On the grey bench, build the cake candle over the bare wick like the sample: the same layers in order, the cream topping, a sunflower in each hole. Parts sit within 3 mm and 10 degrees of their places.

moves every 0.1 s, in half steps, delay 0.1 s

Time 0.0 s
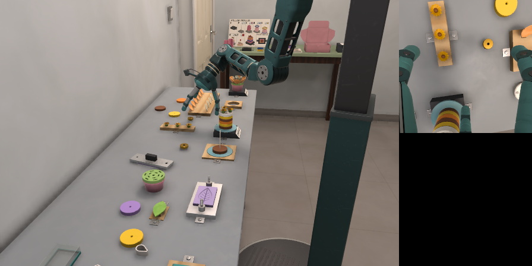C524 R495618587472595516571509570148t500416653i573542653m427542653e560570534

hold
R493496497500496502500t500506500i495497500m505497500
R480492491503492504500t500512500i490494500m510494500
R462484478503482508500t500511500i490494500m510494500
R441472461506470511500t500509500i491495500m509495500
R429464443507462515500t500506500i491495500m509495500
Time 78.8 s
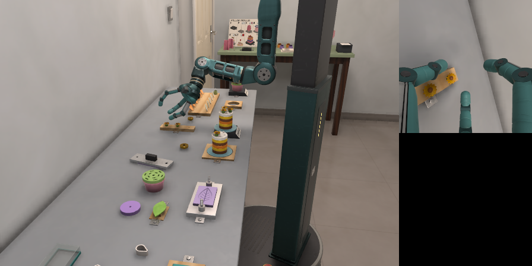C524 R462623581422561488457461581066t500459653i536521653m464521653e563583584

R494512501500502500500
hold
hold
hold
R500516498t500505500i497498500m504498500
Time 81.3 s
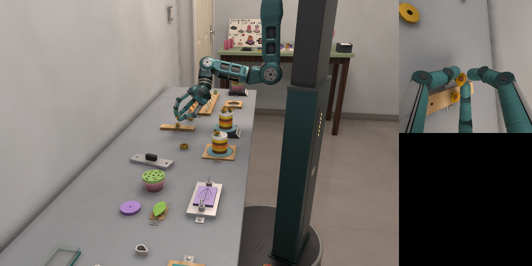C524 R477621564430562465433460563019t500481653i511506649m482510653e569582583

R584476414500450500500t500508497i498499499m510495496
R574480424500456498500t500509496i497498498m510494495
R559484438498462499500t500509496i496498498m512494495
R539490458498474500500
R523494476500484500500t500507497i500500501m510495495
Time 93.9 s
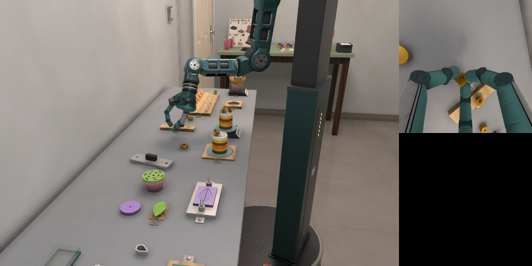C524 R469629557449586507469474592015t500481652i507504647m483510652e557569584

R508484498506500550500
R506486501506500540500
R504490501505500530500
R502494500503500520500
R500498500500500510500
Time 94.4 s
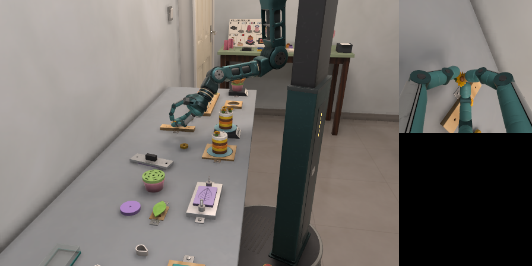C524 R470623557420558511483459589015t500481652i507504647m483510652e573568590

hold
R500500500
hold
hold
R504498491500494500500
R508494482500484500500
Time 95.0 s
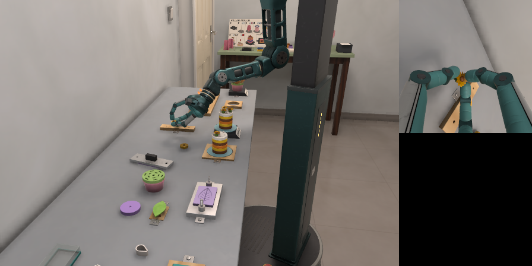C524 R470623556417555511484458589015t500481652i507504647m483510652e574568591

R515486468500472500500
R522480456500460500500m508494496
R535476448500452500500m508494496
R545474446500446500500m508494496
R551474448500444500500m508494496
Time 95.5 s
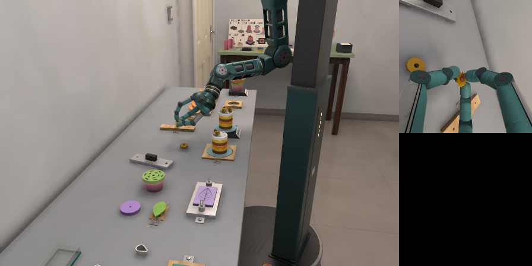C524 R477618545418555483455458579015t500481652i507504647m483510652e577567591

R556476451500444500500m508494496
R564478458500446500500m508494496
R569480463498446500500m508494496
R573482470498444499500m508494496
R577484477500444498500m508493496
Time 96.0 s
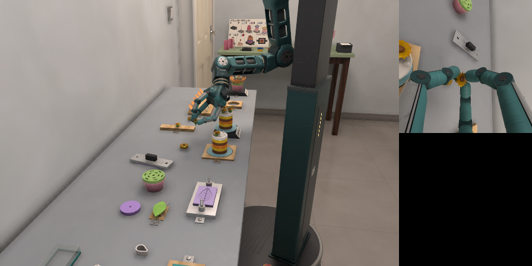C524 R495612532437554444422458546015t500481652i507504647m483510652e580567591

R576486484500446500500m508493496
R573490488500450500500m508493496
R562498493500456500500m508493496
R550506494502464500500m508493496
R531512492502478500500m508493496
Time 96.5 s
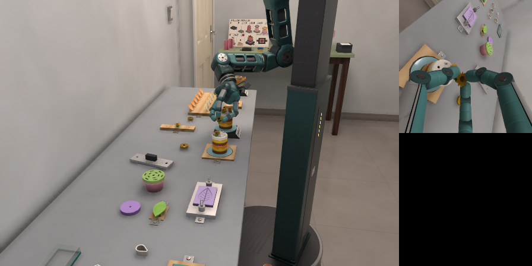C524 R515609528469554422410458506015t500481652i507504647m483510652e581566590

R514516490500488500500m508493496
Rm508493496
Rm508493496
R500500500m508493496
Rm508493496
R498500500m508493496
R491502506m508493496
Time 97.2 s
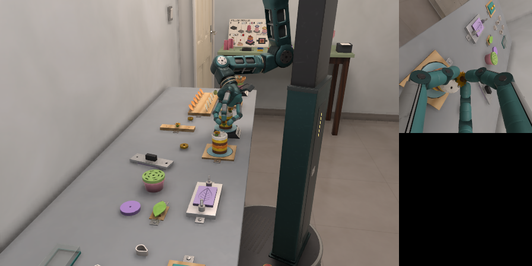C524 R518612526476554420409458499015t500481652i507504647m483510652e580567590

R482504511501500498500m508493496
R476506512m508493496
R478508510m508493496
R487512505m508493496
R497518503m508493496
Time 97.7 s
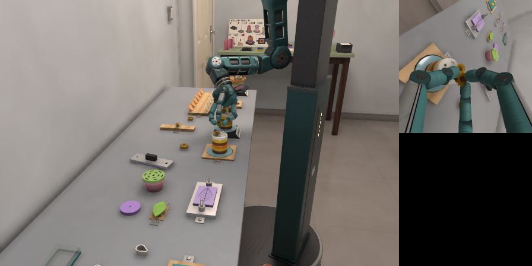C524 R514613528476555420409459499015t500481652i507504647m483510652e576568588

R500518502m508493496
R500516500m508493496
R500514500m508493496
R500510500m508493496
R500508500m508493496
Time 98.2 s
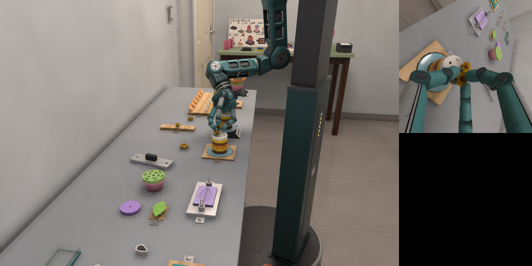C524 R513618529476555420409459499015t500481652i507504647m483510652e575568588

R500506500m508493496
R498504500m508493496
R496502499m508493496
Rm507493496
Rm507493496
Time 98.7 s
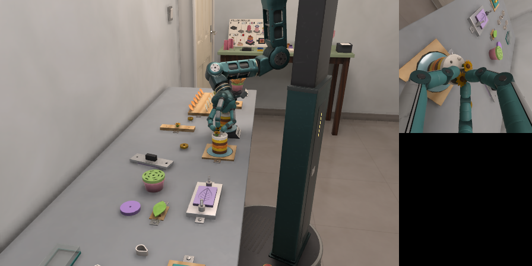C524 R513619528476555420409459499015t500481652i507504647m483510652e574568588

Rm508493496
Rm508493496
Rm507493496
Rt500506498m506494497
R500498500t500502499m502498499
Rt500499500m499500500
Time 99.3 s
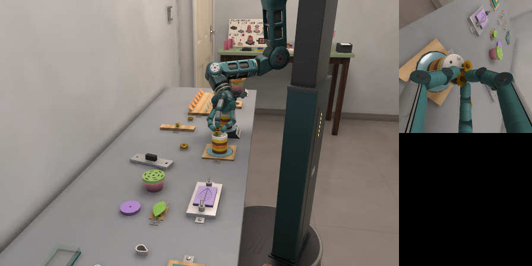C524 R513619528476555420409459499015t500481652i507504647m483510652e574568588

Rt500499500i501501500m499501500
Rt500498500i502501501m499501500
Rt500498500i503502501m498501500
Rt500497499i503502500
Rt500497500
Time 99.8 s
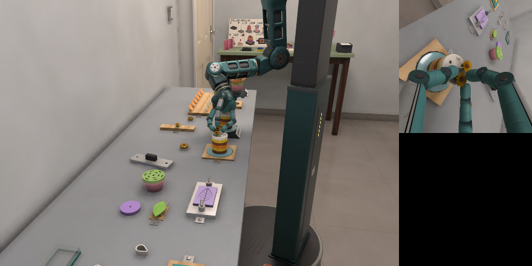C524 R513619528476555420409459499020t500479652i509505648m480511652e574568588

Rt500497500
Rt500497501
R500494500t500491501i509505502m496502500
R502480500t500483501i516509504m491505500
R499464502500502500500t500479500i521512504m486508500
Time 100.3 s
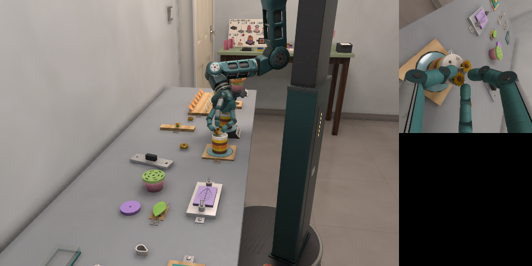C524 R513618528476555420409459499027t500475651i513507648m479512652e574568588

R492446510500506500500t500489500i517510503
R478446528500518500500t500497500
R456470556501534498500i505503501m497502500
R439498579503548497500
R429518591503554497500
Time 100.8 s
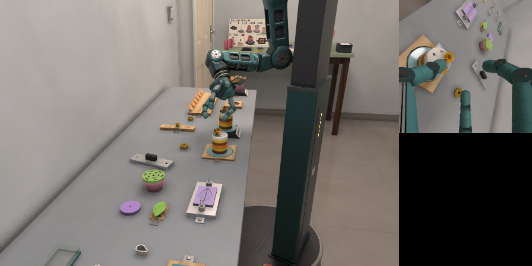C524 R507607535466556425409459511065t500458652i534520652m465520652e577567586

R426532594503556497500
R424540595503558497500
R424546595503558497500
R426548592503558497500
R432546584505552497500
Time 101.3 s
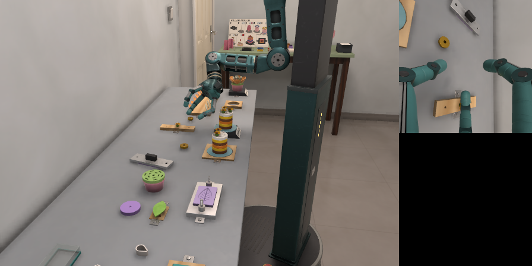C524 R487616561435559452425461554066t500458652i535520653m465520652e574568581

R443542571506544499500
R457532554504534499500
R471522534502522500500
R484512518502512500500
hold
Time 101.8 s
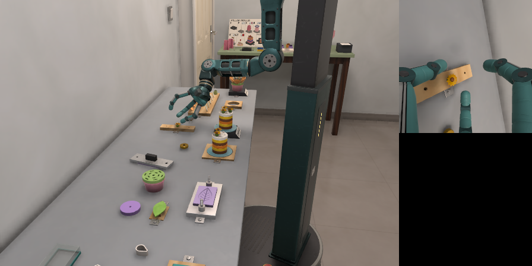C524 R473625579424561480448460576066t500458652i535520653m465520652e568569582

hold
hold
hold
R500518500t500502500i498499500m502499500
R500532500498500499500t500507500i493496500m506496500
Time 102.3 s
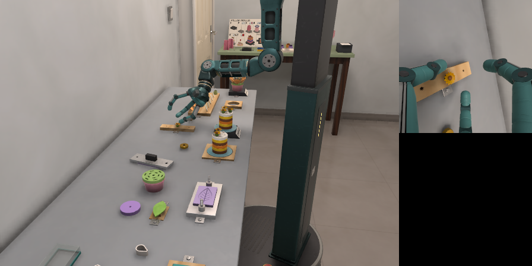C524 R472626580423561482450460577066t500458652i535520653m465520652e568569582

R500532500t500511500i489494500m510494500
R500526500t500511500i489494500m510494500
R500518500t500511500i489494500m510494500
R500512500t500511500i489494500m510494500
R500508500t500511500i495497500m509495500
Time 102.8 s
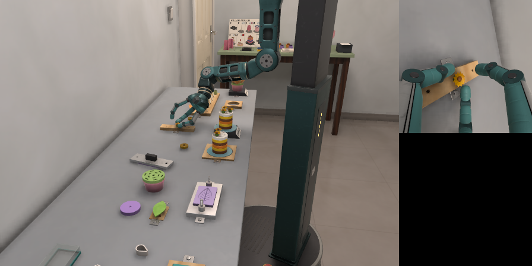C524 R472633580424562481450461577035t500473652i522512653m477513652e566569583

R500506500t500504500i495497499m504497500
R500504500t500499500i498499499
Rt500502498i494497497m505497497
Rt500506497i491495496m509495495
R500500498t500504498i495497498m506497497
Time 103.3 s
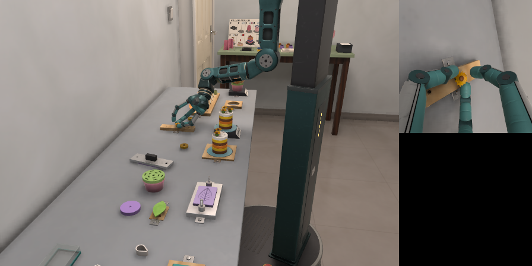C524 R472635580424562481450461577022t500479652i514508651m483510652e565569583

R500492498t500503499i499500500m503498499
R500482500
R502470500
R500460500
R500462500
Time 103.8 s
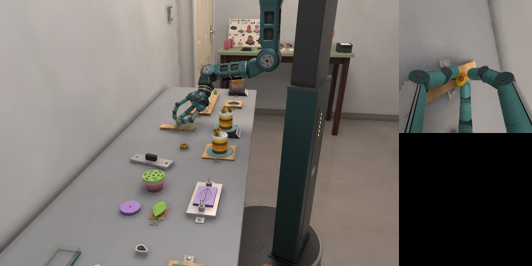C524 R472630580424562481450461577019t500479652i511506650m483510652e566569583

R500472500t500504499i499500500m505497498
R500486500
hold
Rm505496498
Rt500504498i499499499
R500498498t500505498m506496497
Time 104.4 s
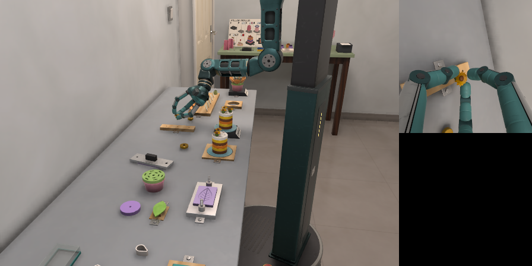C524 R472625580424562481450461577019t500479652i510506650m483510652e568569582

R492496485500502500500m506496497
R484492469500506500500m506496497
R477486440500510502500i499499500m506496497
R474478412500512502500t500505498m506496497
R485474388500516500500t500506498i498499499m507495497
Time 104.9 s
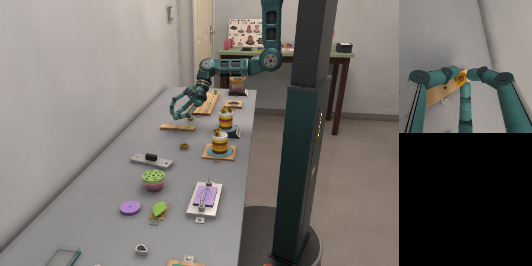C524 R469623573423562485453461579018t500480652i509505649m483510652e569569583

R499472377500518500500t500507497i498499498m508495496
R519472376500518500500t500508497i497498498m509494496
R539472379499518502500m510494495
R559472389499518502500
R578474399498516500500m510493495
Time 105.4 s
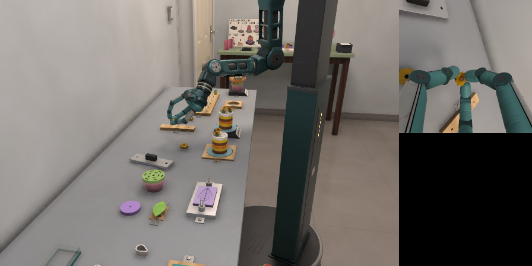C524 R471616542421561499467460585015t500480652i506504647m483510652e568569589

R594478413498516500500
R604482429498518500500
R613486448498518499500m509494495
R613490464498516499500
R601496482500514500500
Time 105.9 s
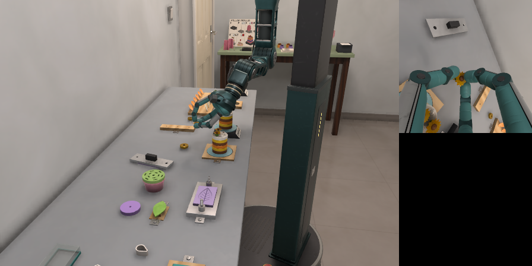C524 R497610520421561511482460590014t500480652i506503647m483510652e563569591

R581502495500512500500
R550510502500508498500
R522516505500506498500m509494496
hold
R500504502
